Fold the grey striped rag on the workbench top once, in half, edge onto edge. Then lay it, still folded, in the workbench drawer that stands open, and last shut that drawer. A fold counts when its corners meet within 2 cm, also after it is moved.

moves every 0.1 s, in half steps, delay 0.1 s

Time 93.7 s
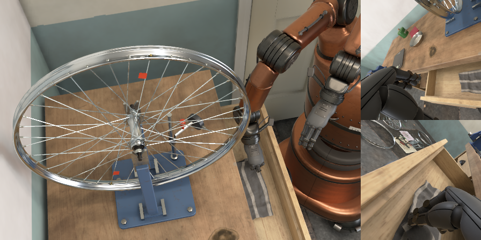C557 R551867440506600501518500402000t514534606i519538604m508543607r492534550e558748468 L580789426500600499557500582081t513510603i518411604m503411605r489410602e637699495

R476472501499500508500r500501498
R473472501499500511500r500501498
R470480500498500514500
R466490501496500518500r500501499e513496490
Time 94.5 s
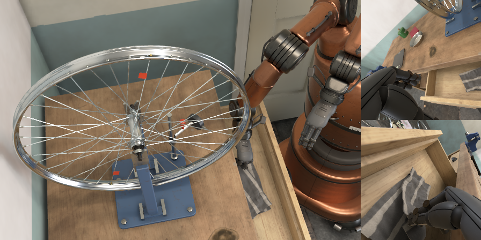C557 R538864440486599497518500402000t513534606i519538604m508543607r491536547e562746465 L580789426500600499557500582081t513510603i518411604m503411605r489410602e637699495

R494516502499500506500e517524482
Re504510495
hold
hold
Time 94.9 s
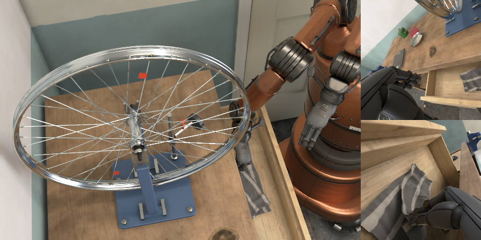C557 R537867440483598497518500402000t513534606i519538604m508543607r491536547e565752462 L580789426500600499557500582081t513510603i518411604m503411605r489410602e637699495

hold
hold
R513500497501500492500
R526502495503500485500
R528506494504498482500
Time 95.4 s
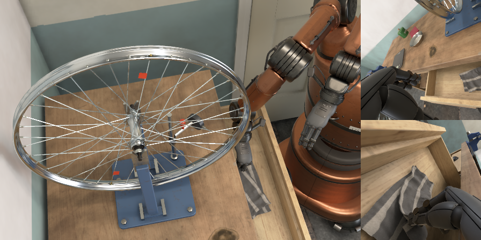C557 R539867440487599497518500402000t513534606i519539604m508543607r491536547e565751462 L580789426500600499557500582081t513510603i518411604m503411605r489410602e637699495

R528510494504498482500
R526514495503496485500
R525516496503496488500
R522520498503496490500
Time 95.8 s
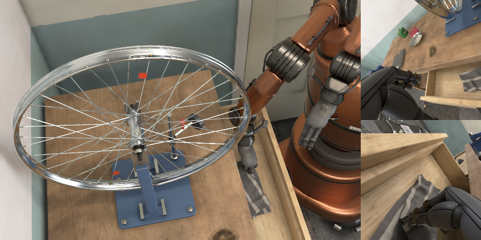C557 R545870439499600500521500402000t513534606i520539604m508543607r491536547e564753462 L580789426500600499557500582081t513510603i518411604m503411605r489410602e637699495

R516520501501498492500
R508512501
R503504500
hold
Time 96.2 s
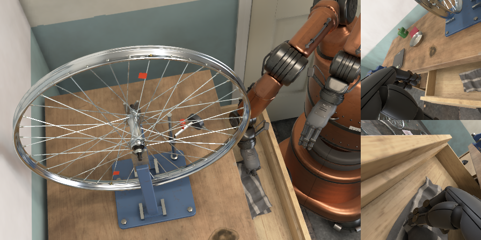C557 R548874439504600501522500402000t513534606i520539604m507543607r491536547e563756462 L580789426500600499557500582081t513510603i518411604m503411605r489410602e637699495

hold
R501498507
R504496515500500497500
R505498519
R502500519
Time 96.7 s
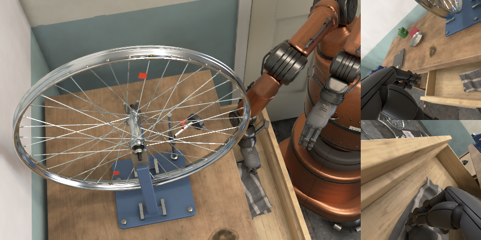C557 R549873441505600501522500402000t513534606i520539604m507543607r491536547e562756463 L580789426500600499557500582081t513510603i518411604m503411605r489410602e637699495

R499502518
R499502516
R500502510
hold
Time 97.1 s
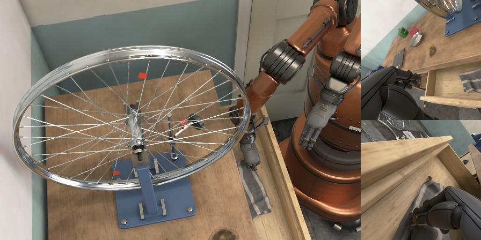C557 R549874444505600501522500402000t513534606i520539604m507543607r491536547e561756464 L580789426500600499557500582081t513510603i518411604m503411605r489410602e637699495

hold
hold
hold
Re484492515
R501500502e473492524
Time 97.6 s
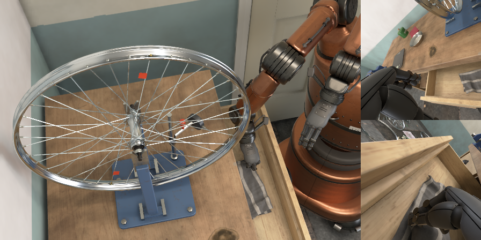C557 R549874444505600501522500402000t513534606i520539604m507543607r491536547e561756464 L580789426500600499557500582081t513510603i518411604m503411605r489410602e637699495

R500494503503500500500e481488518 L500498500
R497484502508500501500e496474508
R497478502515500503500e512470496
R498476504519500505500
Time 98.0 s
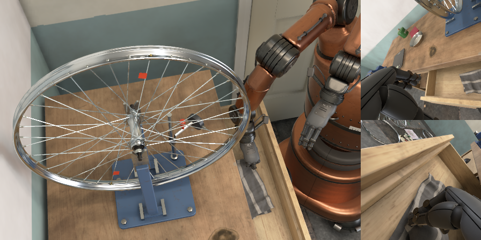C557 R548872445504600505522504403000t513534606i520539604m507543607r491536547e557753467 L580789426500600499557500582081t513510603i518411604m503411605r489410602e637699495

R497484502521500504500
R500502500520500502500
R501514494515500503500
R503520490t501519494
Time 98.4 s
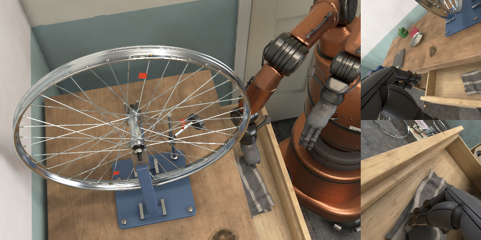C557 R548870446501598520522519404000t513534606i519539604m507543607r491536547e562748465 L580789426500600499557500582081t513510603i518411604m503411605r489410602e637699494

R504516492
R502508496
hold
hold
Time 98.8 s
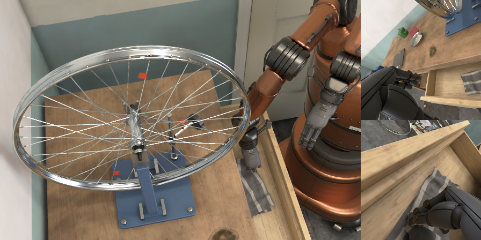C557 R548873444501598522522521405000t513534606i519539604m507543607r491536547e563751463 L580789426500600499557500582081t513510603i518411604m503411605r489410602e637699494

R505498496500504500500
R511498491500506500500
R513500490500506500500
R510500490500506500500
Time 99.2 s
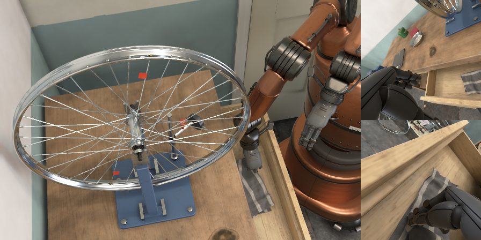C557 R550873443501598522518521404000t513534606i519539604m507543607r491536547e564751462 L580789426500600499557500582081t513510603i518411604m503411605r489410602e637699494

hold
R503498498
hold
hold
R498500501
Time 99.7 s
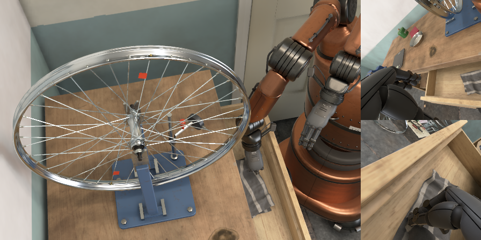C557 R551873442502598522517521404000t513534606i519539604m507543607r491536547e565751462 L580789426500600499557500582081t513510603i518411604m503411605r489410602e637699494

Rt500511496i500501500m498496496r500500502
R500500503t499496499i502512502m499508498r500498505
R501500504t499485500i501519502m498516498r500498506
Rt500483498i500517500m499517498r500500505
